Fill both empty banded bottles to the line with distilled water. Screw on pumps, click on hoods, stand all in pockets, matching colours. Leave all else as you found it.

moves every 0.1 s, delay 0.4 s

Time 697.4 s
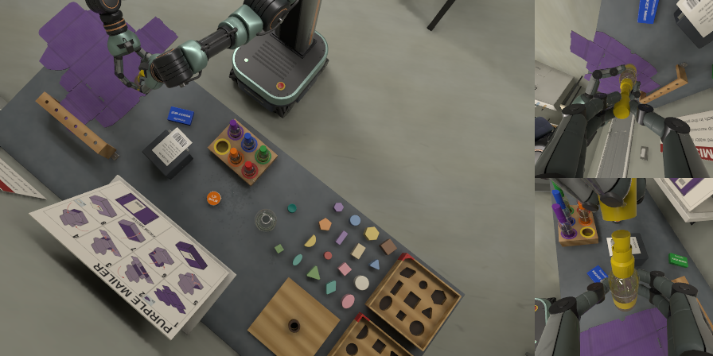C581 R407770367523572435420475445030t500476645i512523646m488524646e437746470 L417747361446579529475518405010t500514645i512488646m488486646e502724400

hold
hold
hold
hold
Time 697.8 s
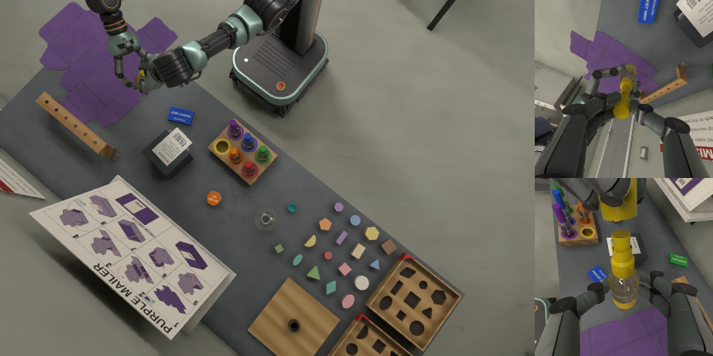C581 R407770367523572435420475445030t500476645i512523646m488524646e437746470 L417747361446579529475518405010t500514645i512488646m488486646e502724400

hold
hold
Li500520491
hold
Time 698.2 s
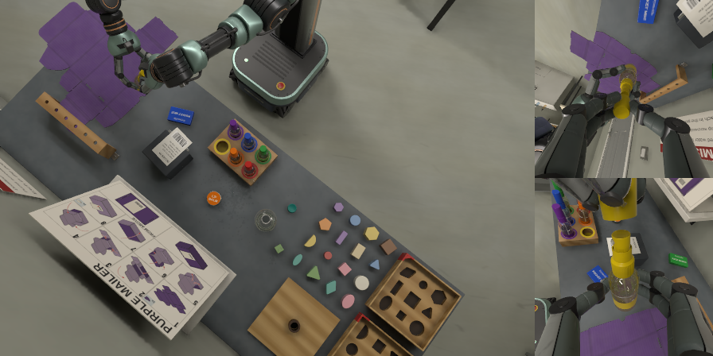C581 R407770367523572435420475445030t500476645i512523646m488524646e437746470 L417747361446579529475518405010t500514645i512488646m488486646e502724400

hold
L500499501499500499500
L499500502498499498500
L498500503497499498500
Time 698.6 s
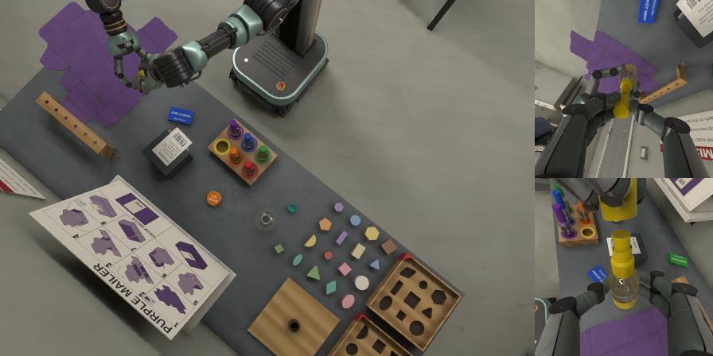C581 R407770367523572435420475445030t500476645i512523646m488524646e437746470 L417747361446579529475518405010t500514645i512488646m488486646e502724400

L498502503497499498500
L498502503498500498500
L499503502499500499500
L499503502
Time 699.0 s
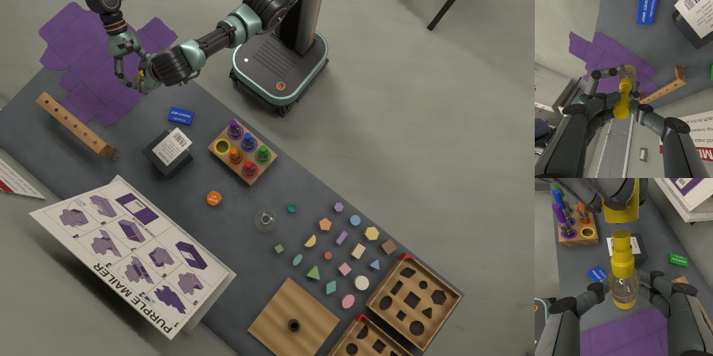C581 R407770367523572435420475445030t500476645i512523646m488524646e437746470 L417748361447580527476516404010t500514645i512488646m488486646e501724400

L500505502
L500504502
L500503502
R501498501 L501498502
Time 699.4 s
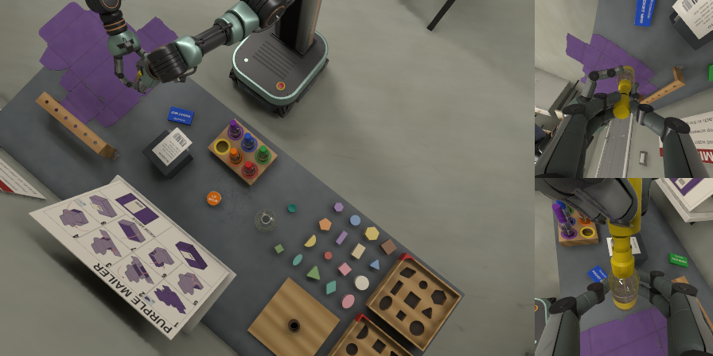C581 R407770367523572435420475445030t500476645i512523646m488524646e437746470 L416749362448582525476515404010t500514645i512488646m488486646e501724401

L502497502
hold
hold
L501499501
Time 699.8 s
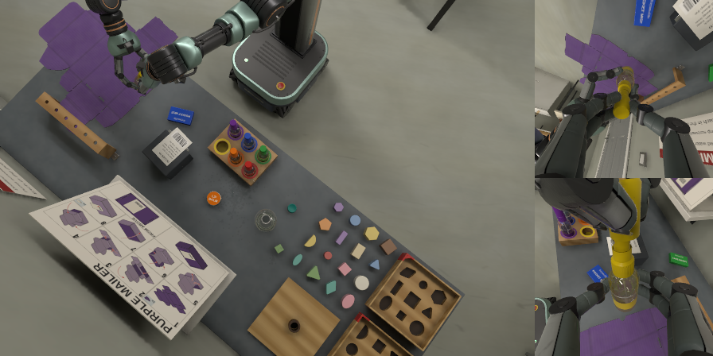C581 R406771367523572435420475445030t500476645i512523646m488524646e437746470 L415750362448582525476515404010t500514645i512488646m488486646e500724401

hold
hold
hold
L503495501
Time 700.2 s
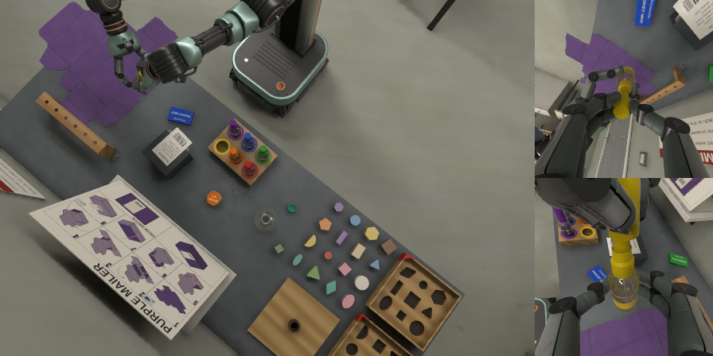C581 R407770367523572434420475445030t500476645i512523646m488524646e437746470 L415750362448582525476515404010t500514645i512488646m488486646e501724401

L505491500
L505489499
L505490500
L504493500
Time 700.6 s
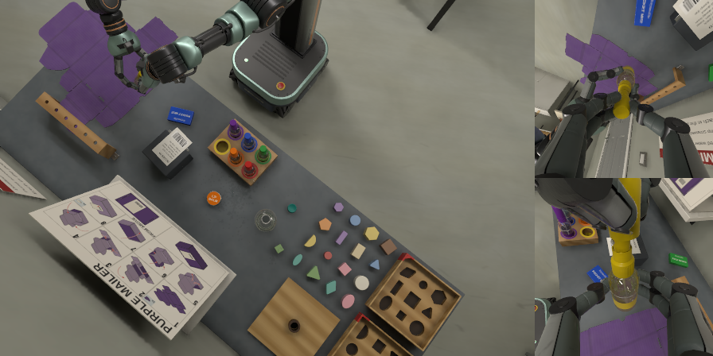C581 R407770367523572435420475445030t500476645i512523646m488524646e437746470 L415750362448582525476515404010t500514645i512488646m488486646e501724401

L502497501
hold
L501499502
hold
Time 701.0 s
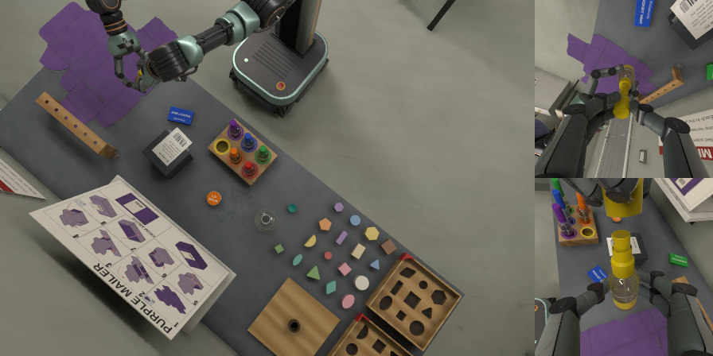C581 R407770367523572435420475445030t500476645i512523646m488524646e437746470 L417746361448582525476515404010t500514645i512488646m488486646e501723401

hold
hold
hold
hold
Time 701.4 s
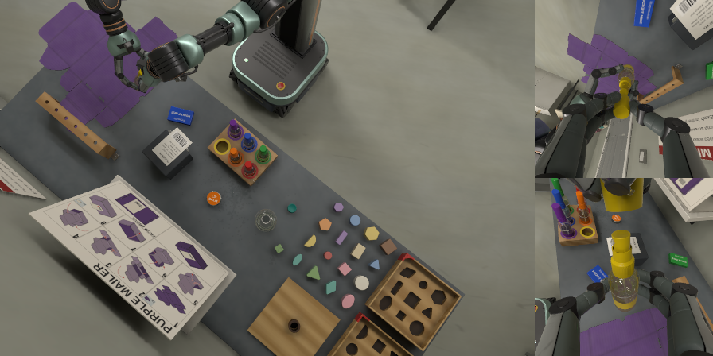C581 R407770367523572435420475445030t500476645i512523646m488524646e437746470 L417746361448582525476515404010t500514645i512488646m488486646e501723400

hold
hold
hold
hold
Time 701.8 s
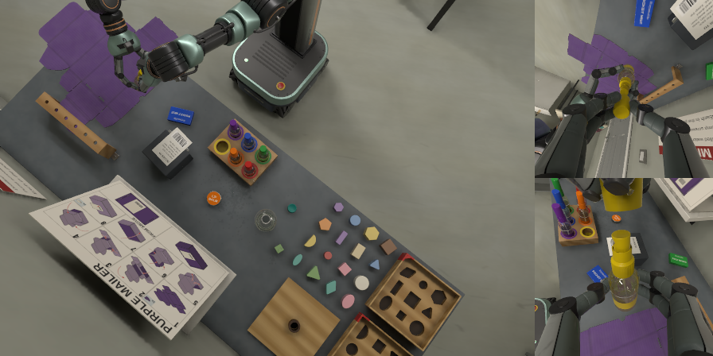C581 R407770367523572435420475445030t500476645i512523646m488524646e437746470 L417746361448582525476515404010t500514645i512488646m488486646e501723400

hold
hold
hold
hold
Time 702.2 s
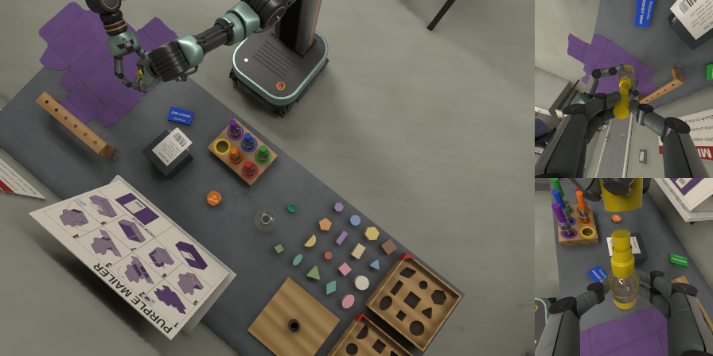C581 R407770367523572435420475445030t500476645i512523646m488524646e437746470 L417746361448582525476515404010t500514645i512488646m488486646e501723400

hold
hold
hold
hold
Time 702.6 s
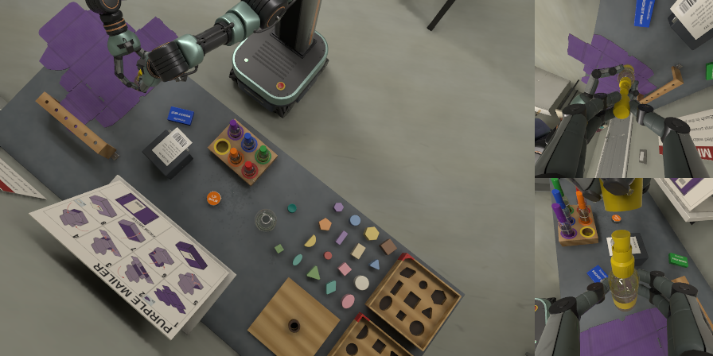C581 R407770367523572435420475445030t500476645i512523646m488524646e437746470 L417746361448582525476515404010t500514645i512488646m488486646e501723400

hold
hold
hold
hold
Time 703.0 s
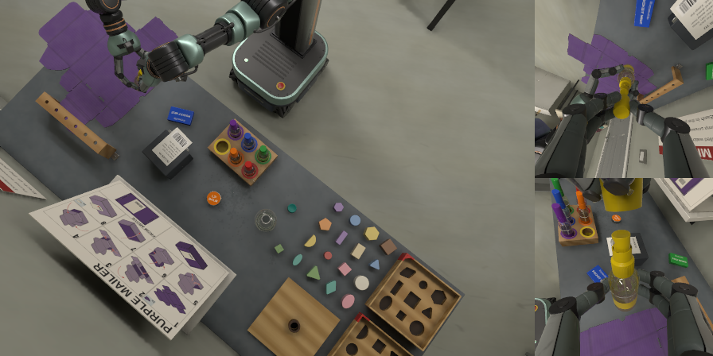C581 R407770367523572435420475445030t500476645i512523646m488524646e437746470 L417746361448582525476515404010t500514645i512488646m488486646e501723400

hold
hold
hold
hold
